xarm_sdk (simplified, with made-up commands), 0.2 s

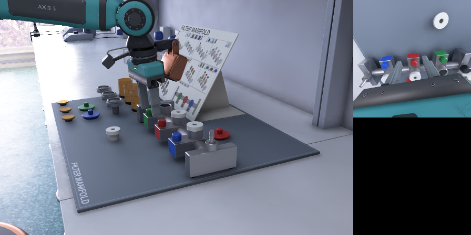R 644 -247 120, 9 2 -100, -15 99 1, 54. Base. Camera 410 -1029 391, 34 87 -35, 93 -37 -2
arm.set_servo_cartesian([643.9, -247.4, 119.8, 179.4, 5.3, -171.5])
arm.set_gripper_position(416)
base.move(0.0, 0.0, 0.0)

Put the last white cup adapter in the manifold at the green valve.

arm.set_servo_cartesian([595.5, -191.7, 96.7, 179.5, 2.2, -176.0])
